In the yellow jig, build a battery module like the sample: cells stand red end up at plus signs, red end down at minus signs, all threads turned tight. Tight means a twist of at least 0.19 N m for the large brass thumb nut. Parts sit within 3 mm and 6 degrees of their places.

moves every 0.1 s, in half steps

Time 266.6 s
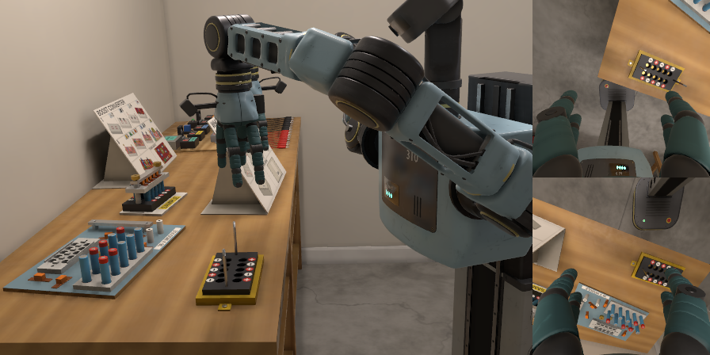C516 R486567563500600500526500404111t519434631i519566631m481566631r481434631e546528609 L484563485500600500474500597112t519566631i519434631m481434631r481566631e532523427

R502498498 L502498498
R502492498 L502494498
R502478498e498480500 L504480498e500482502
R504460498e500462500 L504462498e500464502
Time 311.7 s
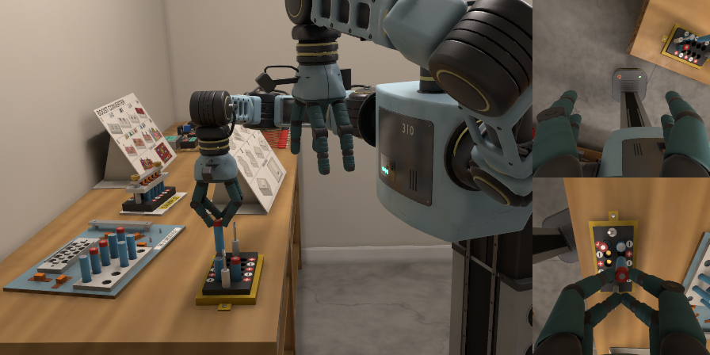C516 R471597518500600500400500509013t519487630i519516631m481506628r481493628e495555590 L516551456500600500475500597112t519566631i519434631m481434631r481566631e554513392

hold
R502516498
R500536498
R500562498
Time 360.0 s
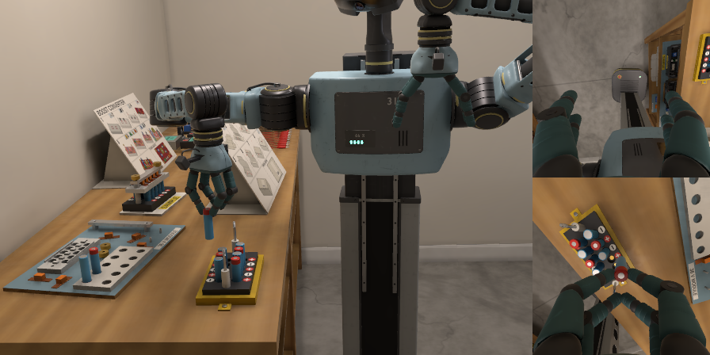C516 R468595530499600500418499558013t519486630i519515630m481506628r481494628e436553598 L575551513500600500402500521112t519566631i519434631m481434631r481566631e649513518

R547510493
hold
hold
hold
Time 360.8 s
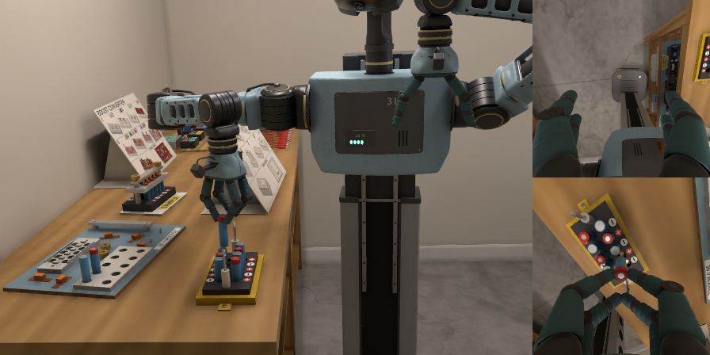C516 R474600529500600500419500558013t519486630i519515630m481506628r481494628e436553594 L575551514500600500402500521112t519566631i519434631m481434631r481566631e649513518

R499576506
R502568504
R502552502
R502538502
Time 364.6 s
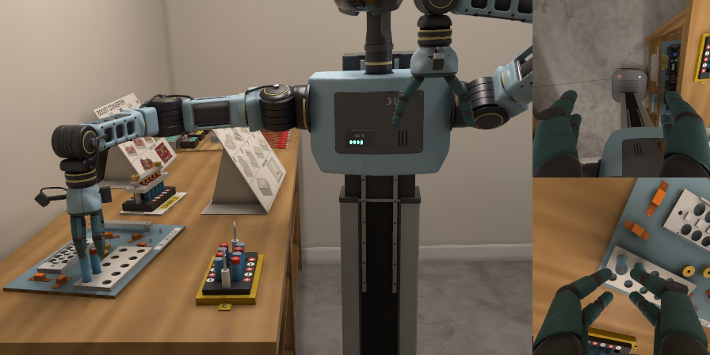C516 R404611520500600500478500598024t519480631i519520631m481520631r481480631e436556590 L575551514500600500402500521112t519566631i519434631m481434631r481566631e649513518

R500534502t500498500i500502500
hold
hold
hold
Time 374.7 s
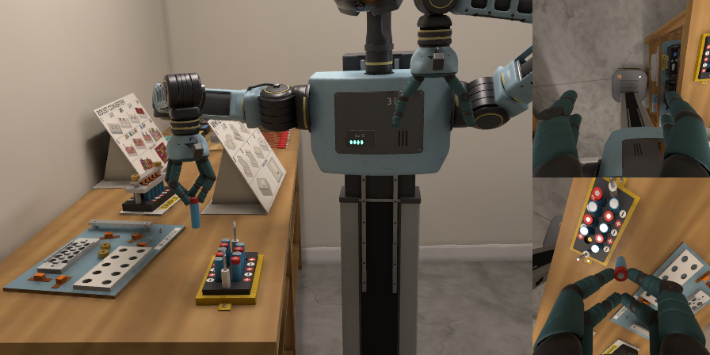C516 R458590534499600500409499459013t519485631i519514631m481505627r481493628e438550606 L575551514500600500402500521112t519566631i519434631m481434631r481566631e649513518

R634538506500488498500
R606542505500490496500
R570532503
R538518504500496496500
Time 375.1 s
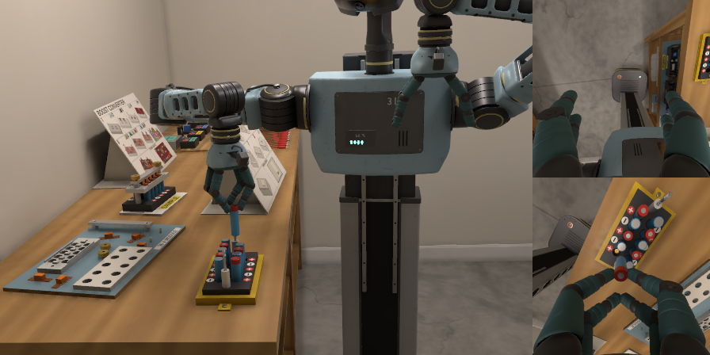C516 R476596535499600500411499454013t519485631i519514631m481505627r481493628e436552599 L575551513500600500402500521112t519566631i519434631m481434631r481566631e649513518

hold
hold
hold
hold
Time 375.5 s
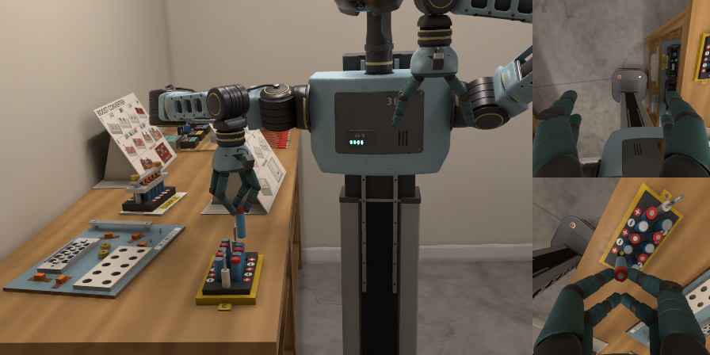C516 R478597535500600500412500453013t519485631i519514631m481505627r481493628e436552598 L575551514500600500402500521112t519566631i519434631m481434631r481566631e649513518

R502516500
R500536500
R500562502
R502576502
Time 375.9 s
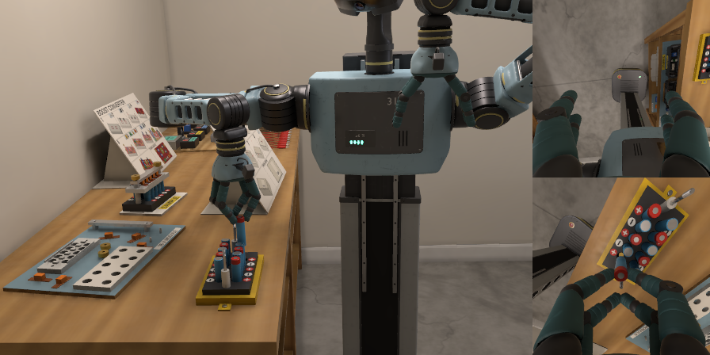C516 R478603535500600500412500453013t519485631i519514631m481505627r481493628e436553598 L575551514500600500402500521112t519566631i519434631m481434631r481566631e649513518

R502568502
R502552502
R504542500i500484493m500496499
R504534498
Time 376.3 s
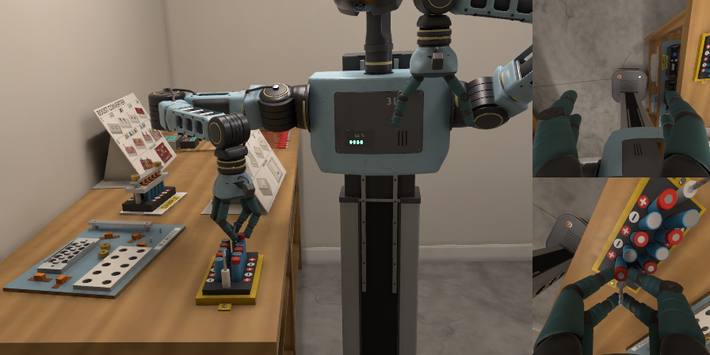C516 R478612535500600500412501453013t519485631i519514631m481504627r481494628e436553599 L575551514500600500402500521112t519566631i519434631m481434631r481566631e649513518

R506522501
R504512500
hold
hold
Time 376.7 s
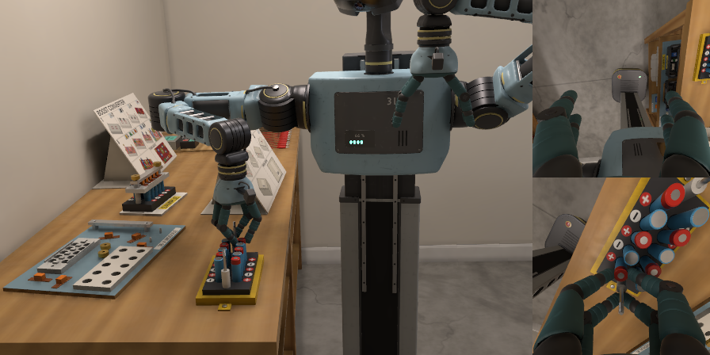C516 R478614535500600500412500453013t519485631i519514631m481505627r481494628e436554599 L575551514500600500402500521112t519566631i519434631m481434631r481566631e649513518

hold
Rt500507497i500488495m500495498r500504498
R504496498t500502499i500496498m500499499r500501499
Rt500499500i500501500m500501500r500498500
R504492498t500497500i500503500m500504500r500497500
R504476500t500496500i500504500m500505501r500496501
R504452500
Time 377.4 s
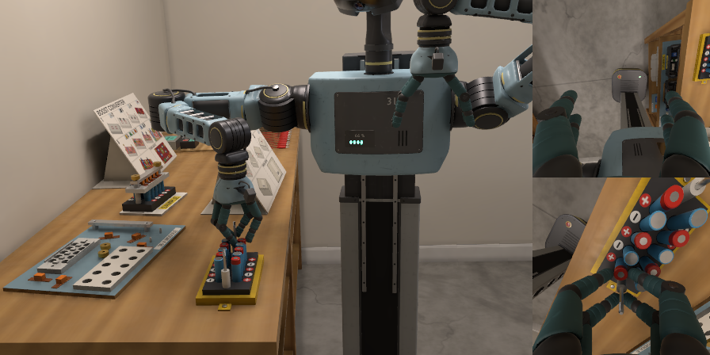C516 R478613535500600500412500453019t519482631i519517631m481508628r481491628e436554599 L575551514500600500402500521112t519566631i519434631m481434631r481566631e649513518

R504418500t500499500i500502500r500498500
R498396504t500501500
R479406508500504500500
R454432513500510500500m500504501r500496501
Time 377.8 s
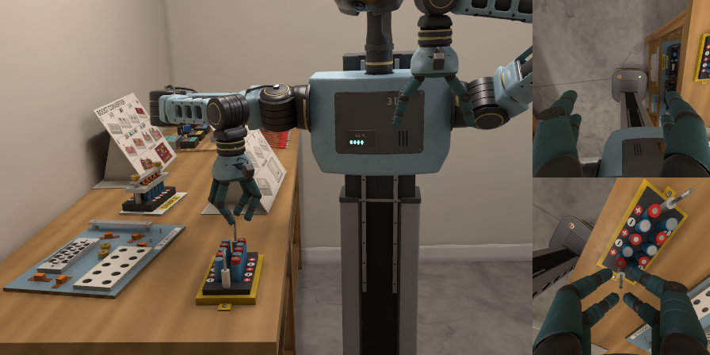C516 R477600535500600500411500454021t519482631i519519631m481510628r481489628e437552599 L575551514500600500402500521112t519566631i519434631m481434631r481566631e649513518

R423458520500516500500t500499500m500507502r500494502e512488558
R399472525500522500500m500507502r500493502
R380482532500526500500m500506502r500495502
R368492534502528502500r500496501
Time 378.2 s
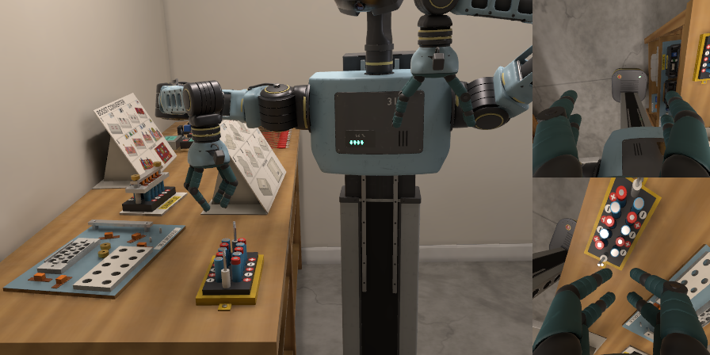C516 R463594538501600499407501463022t519481631i519519631m481517630r481483630e439550610 L575551514500600500402500521112t519566631i519434631m481434631r481566631e649513518

R361504536502530502500m500503501r500498501
R357514537502530502500
R357522537500530502500
R355528537500530502500r500499500e513498528
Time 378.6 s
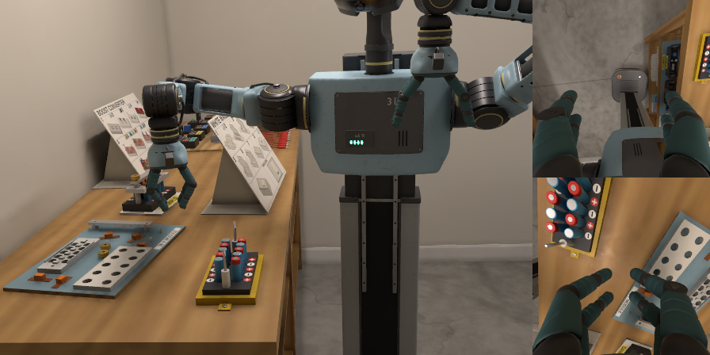C516 R441595543501600500402501479022t519481631i519519631m481519631r481481631e443547619 L575551514500600500402500521112t519566631i519434631m481434631r481566631e649513518

R355532537500530504500
R356534535500530504500
R357540535502530504500
R357544535502530502500
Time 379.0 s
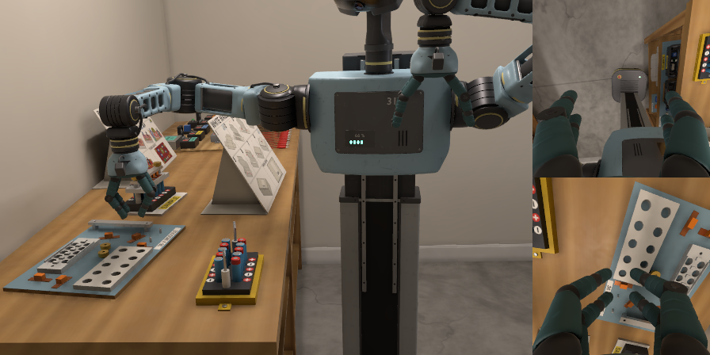C516 R417601548501600500400501495022t519481631i519519631m481519631r481480631e444547620 L575551514500600500402500521112t519566631i519434631m481434631r481566631e649513518

R357552535502530502500
R357560535500530504500
R364570532500528504500
R374574531500526504500
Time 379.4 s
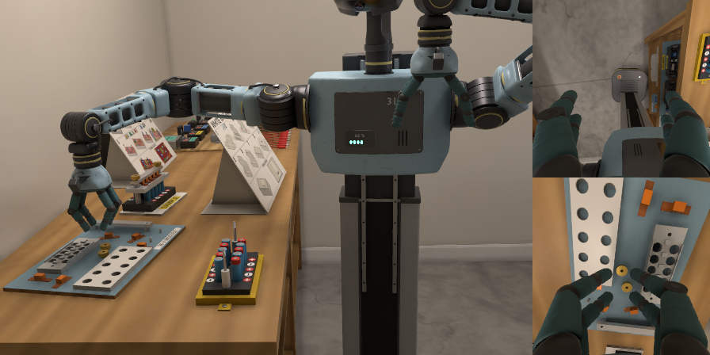C516 R395610554502600500401502511022t519481631i519519631m481519631r481480631e441549614 L575551514500600500402500521112t519566631i519434631m481434631r481566631e649513518

R395570525502522504500
R417562519502518504500
R448542513
hold
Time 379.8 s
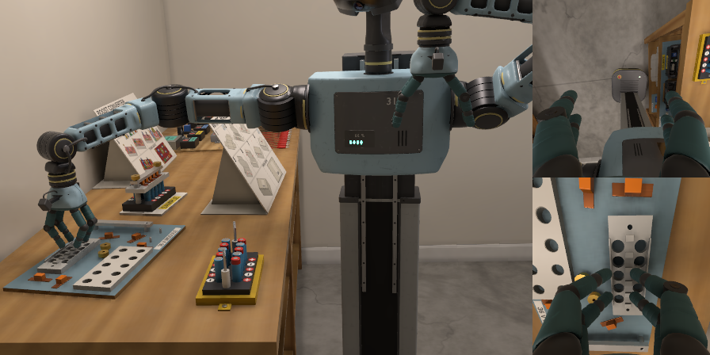C516 R380620557502600500402502522022t519481631i519519631m481519631r481480631e438552605 L575551513500600500402500521112t519566631i519434631m481434631r481566631e649513518

R492508503500502504500
hold
hold
hold
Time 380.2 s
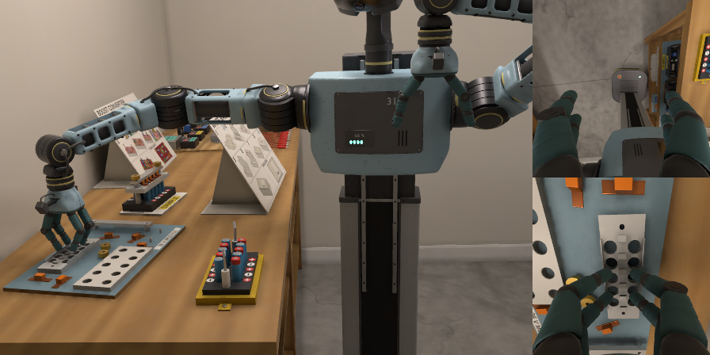C516 R378622557500600500403500523022t519481631i519519631m481519631r481480631e438553605 L575551514500600500402500521112t519566631i519434631m481434631r481566631e649513518

R500498498
R498498498
R498498498
hold
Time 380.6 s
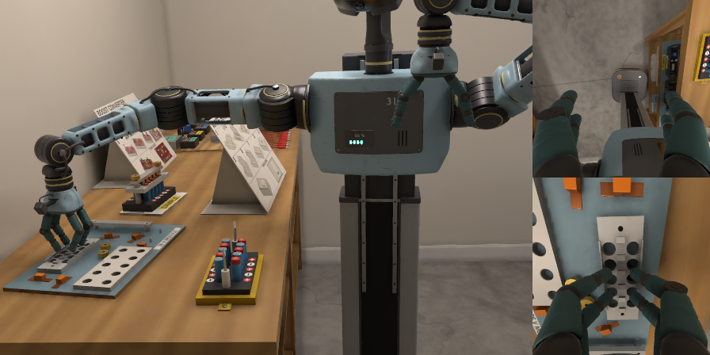C516 R378622557500600500403500523022t519481631i519519631m481519631r481480631e437553604 L575551514500600500402500521112t519566631i519434631m481434631r481566631e649513518

hold
hold
Rt500493500i500507500m500507500r500494500
R502500502t500481500i500519500m500519500r500482500
Rt500479500i500522500m500522500r500479500
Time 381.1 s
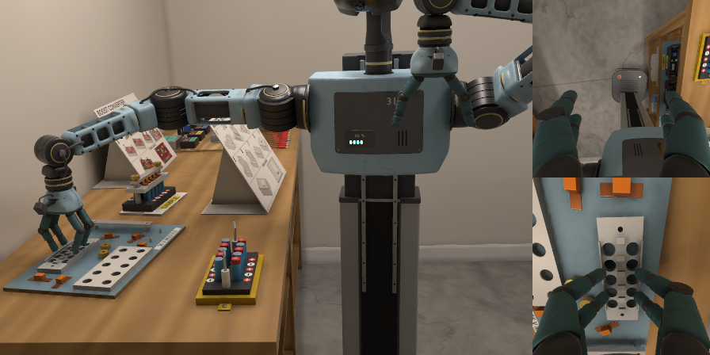C516 R378622557500600500403500523044t519469631i519529631m481530631r481471631e437553604 L575551514500600500402500521112t519566631i519434631m481434631r481566631e649513518

R502502502
R502516502
R504528502r500496500
R504528502
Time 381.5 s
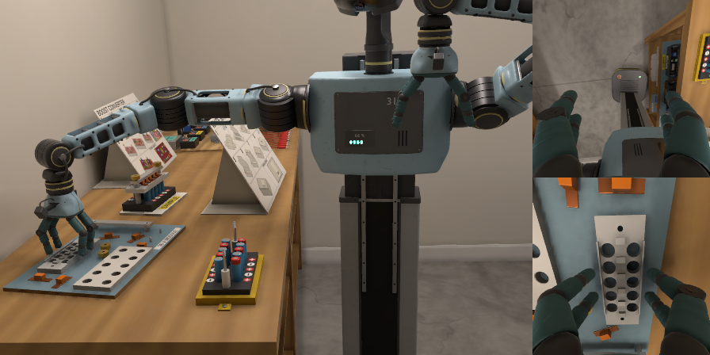C516 R378625557500600500403500523067t519458631i519542631m481542631r481459631e437553603 L575551514500600500402500521112t519566631i519434631m481434631r481566631e649513518

hold
hold
hold
hold
Rt500506500i500494500m500494500r500505500
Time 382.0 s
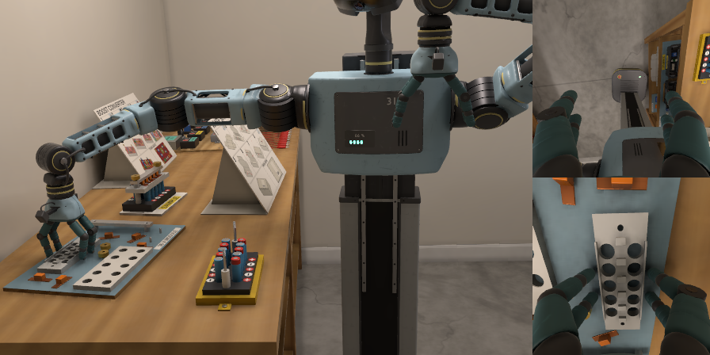C516 R378626557500600500403500523067t519458631i519542631m481542631r481458631e437554603 L575551514500600500402500521112t519566631i519434631m481434631r481566631e649513518

Ri500490500m500490500
R502496500i500495500m500495500r500505500
Rt500505500i500495500m500495500r500505500
Rt500501500i500501500m500501500r500505500
R504496502i500498500m500498500r500501500
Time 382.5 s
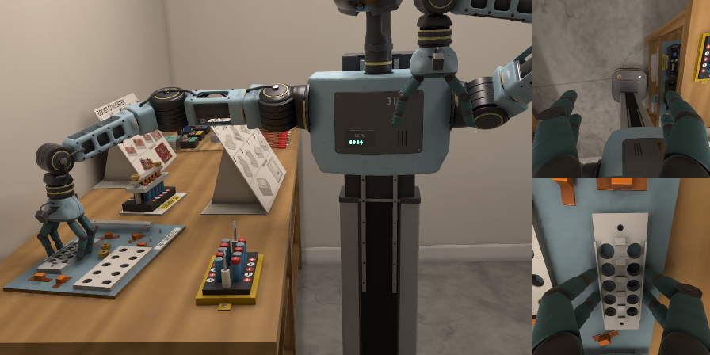C516 R378626557500600500403500523056t519464631i519536631m481537631r481464631e437554603 L575551514500600500402500521112t519566631i519434631m481434631r481566631e649513518

R504488502t500509499i500485498m500485498r500513498
R506476501t500518497i500471493m500471493r500525494
R525454493500498500500t500523495i500465489m500465489r500534490
R548432483
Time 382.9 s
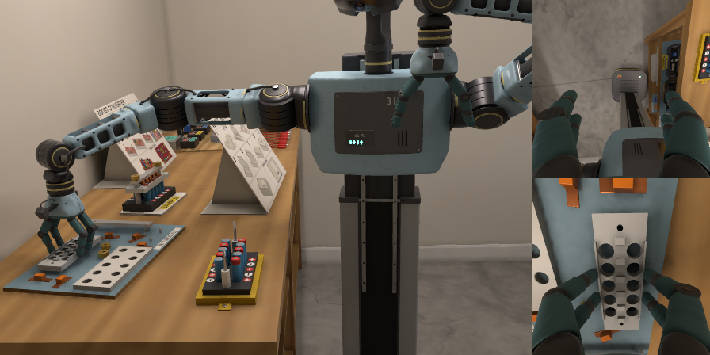C516 R379623557500600500403500523053t519465631i519534631m481534631r481465631e437553604 L575551514500600500402500521112t519566631i519434631m481434631r481566631e649513518

R579414472500496500500e511484545
R602400465500496500500e515484548
R621400457500494500500e515486544
R634406452e513490534
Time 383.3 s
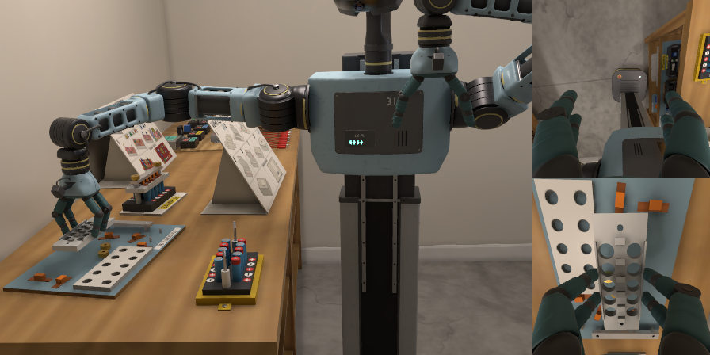C516 R392609551499600500402499520052t519465631i519534631m481534631r481465631e440550612 L575551514500600500402500521112t519566631i519434631m481434631r481566631e649513518

R640420448500494498500e506494517
R642434447500494498500e503500508
R644448447500494498500
R644456447500494498500
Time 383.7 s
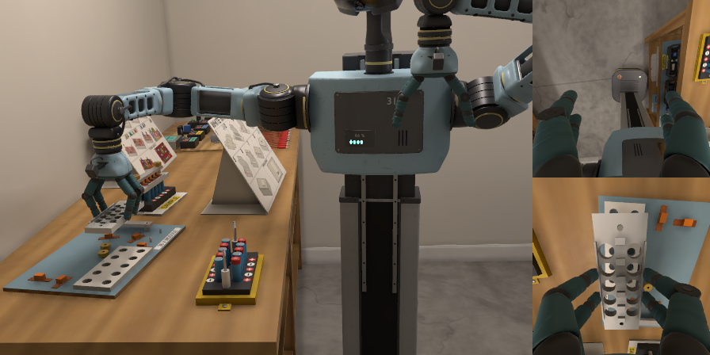C516 R414598542499600500402499517052t519465631i519534631m481534631r481465631e441549614 L575551514500600500402500521112t519566631i519434631m481434631r481566631e649513518

R646462447500494498500
R646466447500494498500
R646472447500494498500
R646480447500494498500
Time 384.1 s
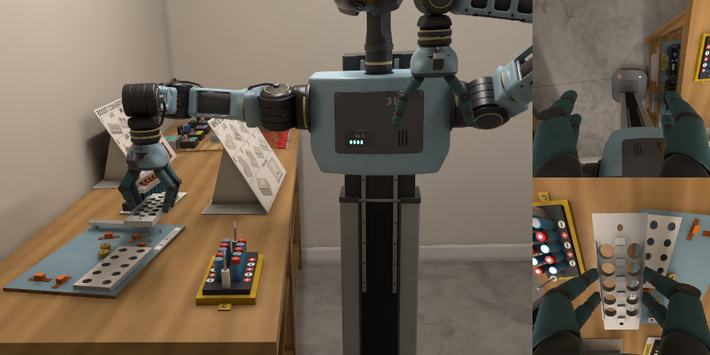C516 R437593534499600500401499514052t519465631i519534631m481534631r481465631e439550609 L575551514500600500402500521112t519566631i519434631m481434631r481566631e649513518

R646494447500494498500
R644508447
R638526450500494496500
R630538453
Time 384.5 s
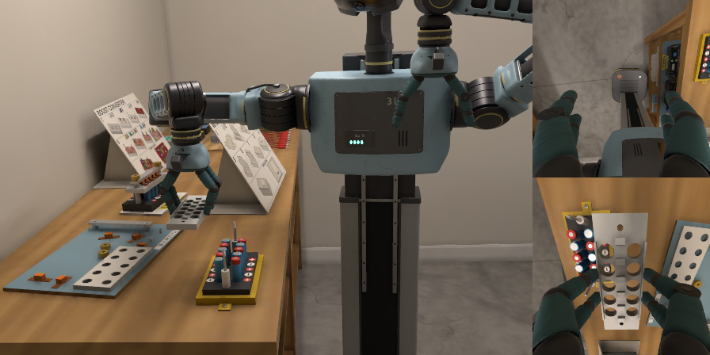C516 R459593525499600500401499512052t519465631i519534631m481534631r481465631e436553596 L575551514500600500402500521112t519566631i519434631m481434631r481566631e649513518

R611546461498496498500
R588544469498496498500
R558532482
hold
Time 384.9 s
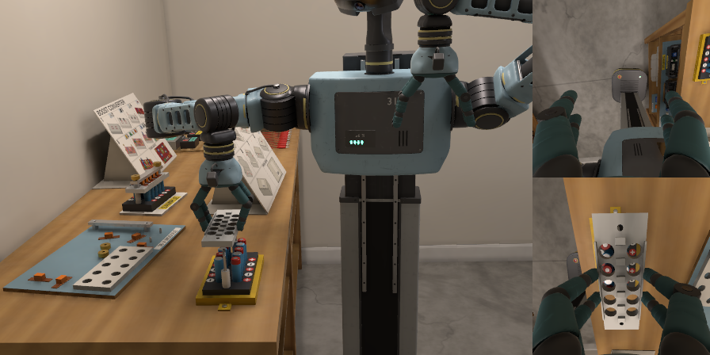C516 R474600519500600500400499509052t519465631i519534631m481534631r481465631e436557585 L575551513500600500402500521112t519566631i519434631m481434631r481566631e649513518

hold
hold
hold
hold
R500502500
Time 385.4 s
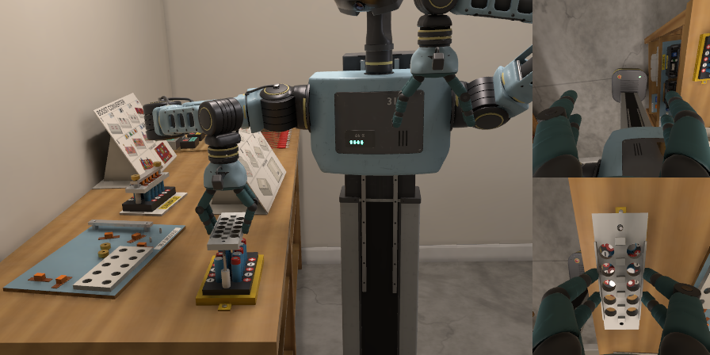C516 R475601519500600500400500509052t519465631i519534631m481534631r481465631e436557584 L575551514500600500402500521112t519566631i519434631m481434631r481566631e649513518

R500506500
R500512500
R502518502
R502532502
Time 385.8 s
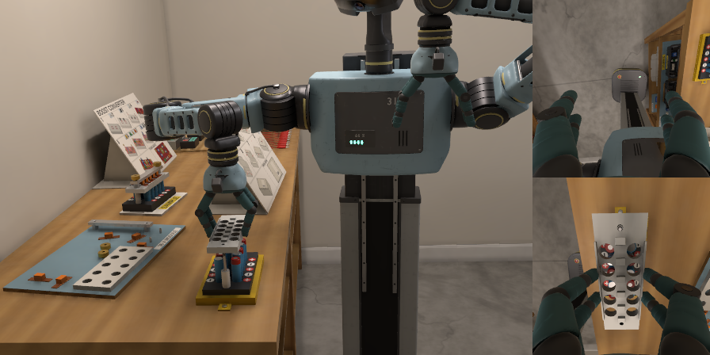C516 R475603519500600500400500509052t519465631i519534631m481534631r481465631e436557584 L575551514500600500402500521112t519566631i519434631m481434631r481566631e649513518

R502544502
R502544502
R502536502
R502528502
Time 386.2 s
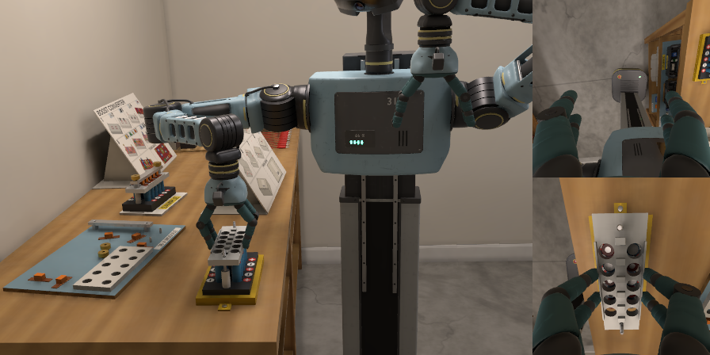C516 R475609519500600500400500509052t519465631i519534631m481534631r481465631e436559585 L575551514500600500402500521112t519566631i519434631m481434631r481566631e649513518

R502524502
R502518502
hold
hold
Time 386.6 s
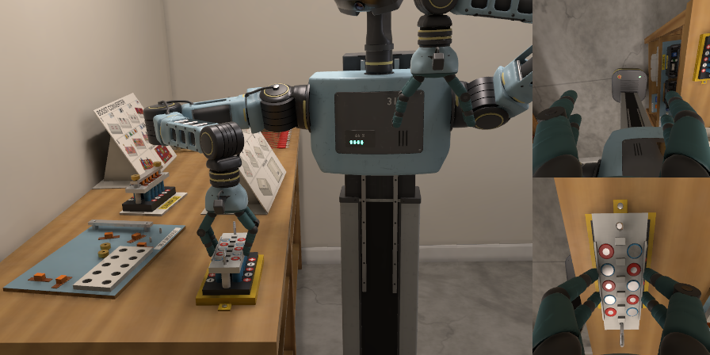C516 R475613519500600500400500509052t519465631i519534631m481534631r481465631e436559585 L575551514500600500402500521112t519566631i519434631m481434631r481566631e649513518

hold
Rt500517497i500474494m500474494r500525494
R502498500t500506499i500491499m500491499r500509499
R502496500t500499500i500501500m500501500r500499500
R502494500t500497500i500503500m500503500r500497500
R502480502t500495500i500505500m500504500r500495500
R502468502t500493500i500507500m500507500r500493500e501490494
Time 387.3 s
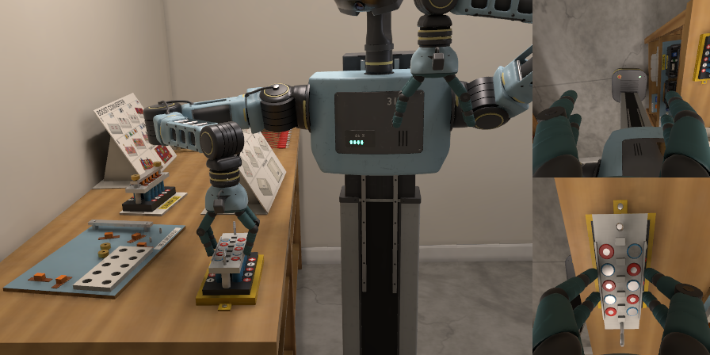C516 R475612519500600500400500509059t519462631i519537631m481537631r481462631e436559585 L575551514500600500402500521112t519566631i519434631m481434631r481566631e649513518

R502470502t500495500m500506500r500495500e501488494
Ri500503500m500504500
Rm500501500
hold
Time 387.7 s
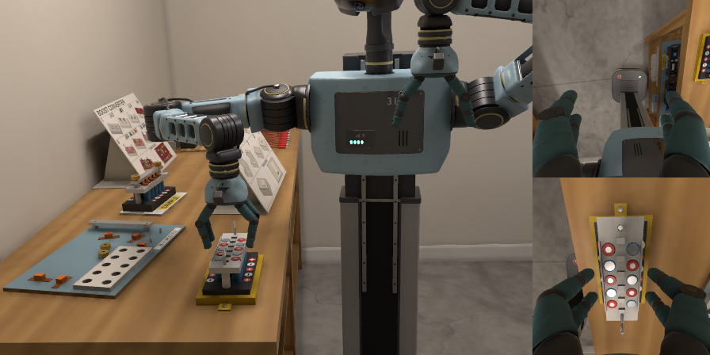C516 R475609519500600500400500509069t519457631i519542631m481543631r481458631e436558585 L575551514500600500402500521112t519566631i519434631m481434631r481566631e649513518

hold
hold
R502488502t500513500i500488500m500488500r500512500
R500480504500502500500
R483480512500516500500t500512500i500488500m500488500r500512500
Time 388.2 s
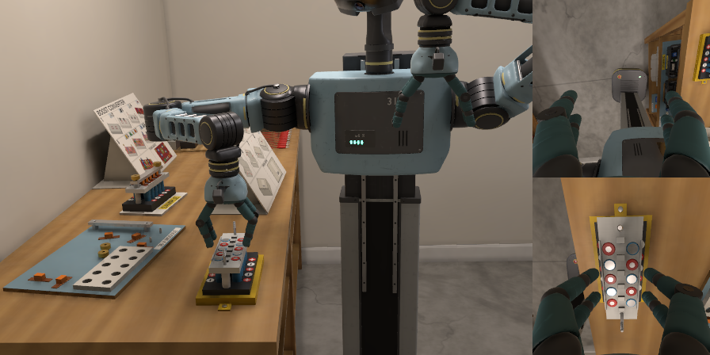C516 R475607519500600500400500509052t519466631i519535631m481535631r481465631e436557585 L575551514500600500402500521112t519566631i519434631m481434631r481566631e649513518

R464488520500534500500t500512500i500488500m500488500r500512500
R438496534500558500500t500503500i500496499m500496499r500504499
R417502543500576500500t500509498i500485496m500485496r500515496
R400506552500592502500t500502500i500496499m500496499r500504499
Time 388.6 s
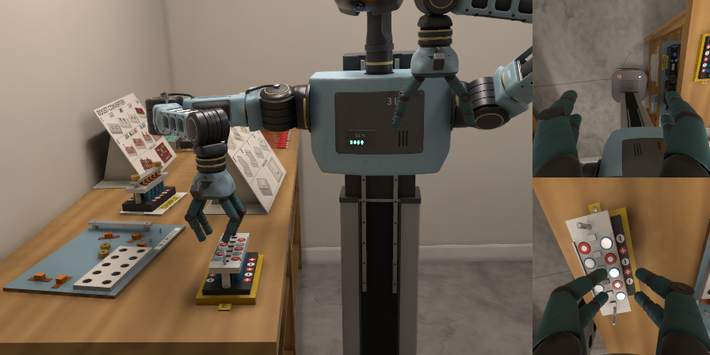C516 R467606523500600500406501534033t519475630i519525630m481525630r481475630e436555593 L575551514500600500402500521112t519566631i519434631m481434631r481566631e649513518

R392508555500600502500t500510497i500485496m500485496r500514496
R385510556502606502500t500500501i500502502m500501502r500499502
R383512558500608500500t500505499i500492499m500492499r500508499
R379516560500610500500t500496502i500506502m500506502r500495502
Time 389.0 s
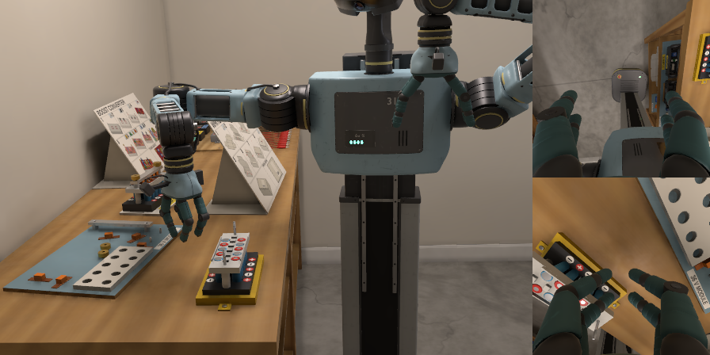C516 R449608531501600500439500579020t519481630i519517630m481517630r481482630e438550607 L575551514500600500402500521112t519566631i519434631m481434631r481566631e649513518

R379516562500608502500t500497501e520486556
R379518564502608502500
R379518564502608502500m500503501r500497501
R376520567502610502500
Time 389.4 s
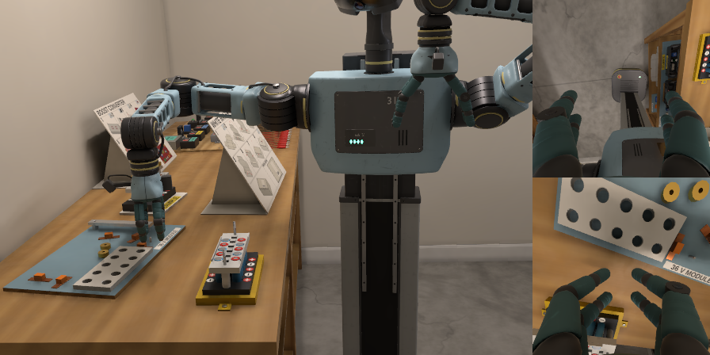C516 R429611541501600500495500600027t519478631i519522631m481522631r481479631e442548616 L575551514500600500402500521112t519566631i519434631m481434631r481566631e649513518

R378520570500610502500
R379522578500610502500
R382524584500608502500
R387524595500608502500e508496515
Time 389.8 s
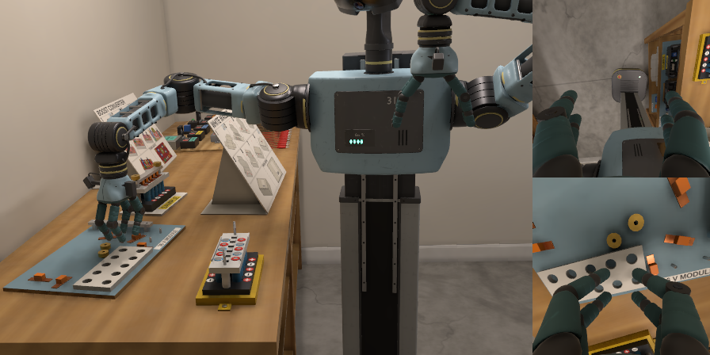C516 R409615552501600500553500585028t519478631i519522631m481522631r481478631e443546620 L575551514500600500402500521112t519566631i519434631m481434631r481566631e649513518

R398526606502608502500e510496517
R422528612502604502500e515494526
R448528613502596502500e521490532
R477524600500580502500e522492537
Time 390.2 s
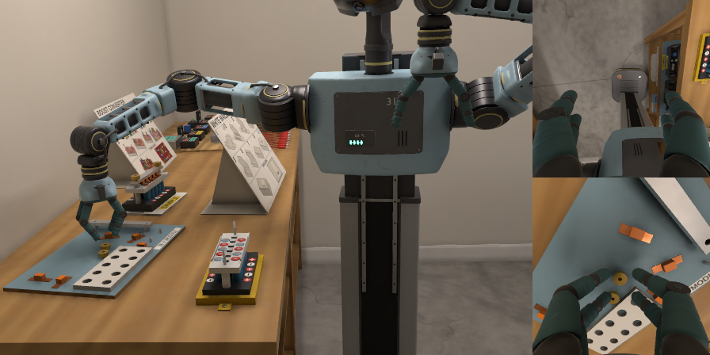C516 R395620569501600500591500542028t519478631i519522631m481522631r481478631e446545623 L575551514500600500402500521112t519566631i519434631m481434631r481566631e649513518

R498520580500562502500
R507512551500540500500
hold
hold
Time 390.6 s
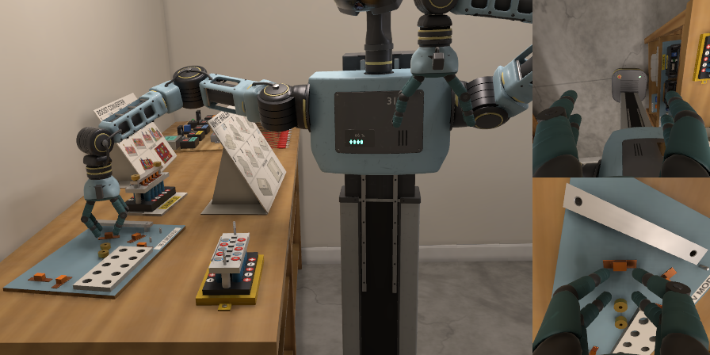C516 R394622580500600500599500515028t519478631i519522631m481522631r481478631e449544628 L575551514500600500402500521112t519566631i519434631m481434631r481566631e649513518

hold
hold
hold
R502498502
R498500504
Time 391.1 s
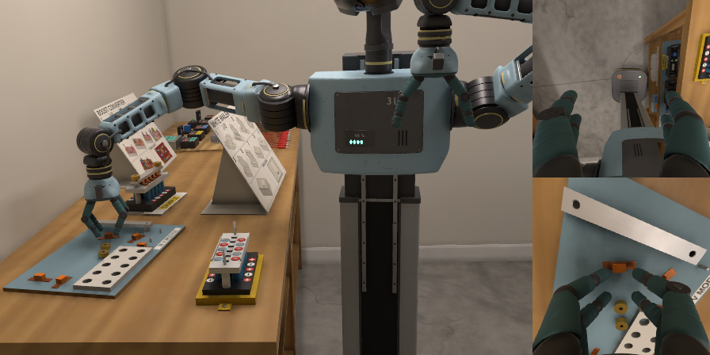C516 R394622580500600500599500514028t519478631i519522631m481522631r481478631e449543628 L575551514500600500402500521112t519566631i519434631m481434631r481566631e649513518

hold
hold
hold
hold
R502512502500498502500t500504500i500496500m500495500r500505500
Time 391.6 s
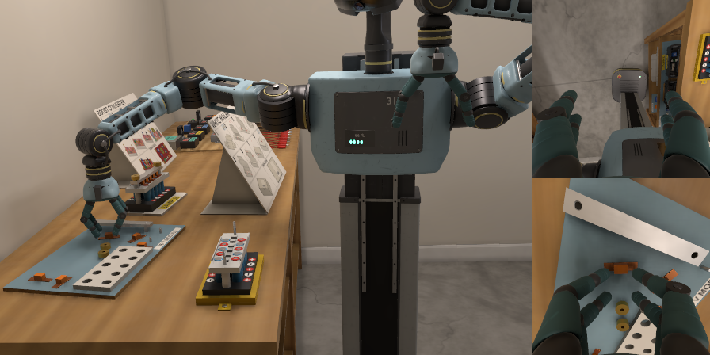C516 R394623580500600500599500514028t519478631i519522631m481522631r481478631e449544628 L575551514500600500402500521112t519566631i519434631m481434631r481566631e649513518

R504526502
R504526502t500504500i500496500m500495500r500505500
Rt500504500i500496500m500495500r500505500
Rt500504500i500496500m500496500
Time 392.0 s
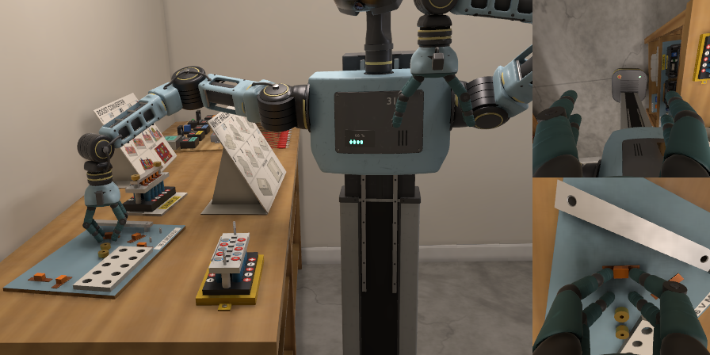C516 R394626580500600500599500515019t519483631i519518631m481517631r481484631e448544627 L575551514500600500402500521112t519566631i519434631m481434631r481566631e649513518

R502500502t500502500i500498500m500499500r500501500
Rt500505498i500492497m500492497r500508497
R502498502t500511496i500483493m500483493r500516493
R502490502t500515493i500477489m500478489r500522489
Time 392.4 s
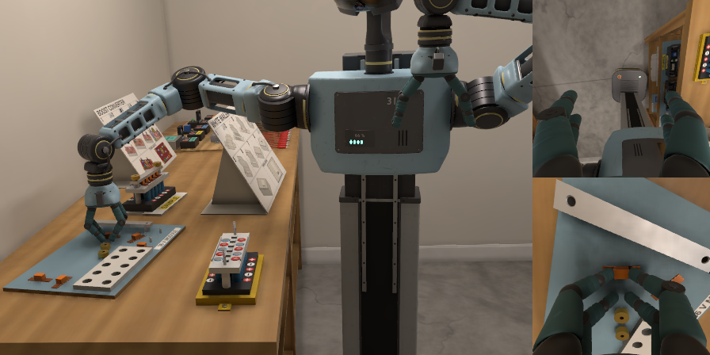C516 R394627580500600500599500515015t519484631i519516630m481509629r481492629e448544627 L575551514500600500402500521112t519566631i519434631m481434631r481566631e649513518

R500478498r500516492
R496464477500502500500t500515493i500476489r500515492
R495452451
R506440420500504500500t500514495
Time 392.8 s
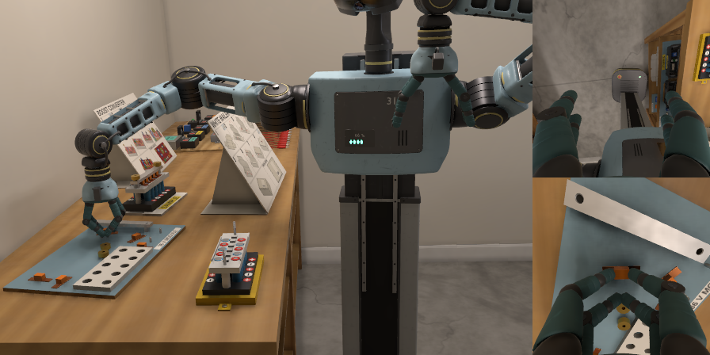C516 R393622578500600500599500514014t519486630i519516630m481505627r481495627e448544626 L575551514500600500402500521112t519566631i519434631m481434631r481566631e649513518

R525434398500506500500
R556434389500510500500e481508470
R584438388500510500500
R607446399500510500500
